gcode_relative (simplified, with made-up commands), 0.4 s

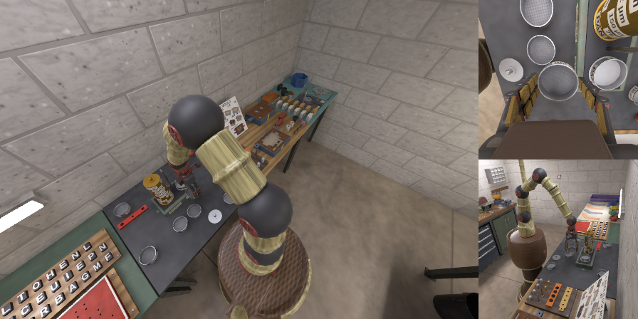R 498 -21 140, -1 1 -100, 100 0 -1, 79. Base. Camera 25 133 961, 40 -47 -79, -77 -64 0

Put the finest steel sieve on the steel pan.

G91 G1 X81.4 Y-9.2 Z3.4 A0.0 B0.0 C0.0 S69.0
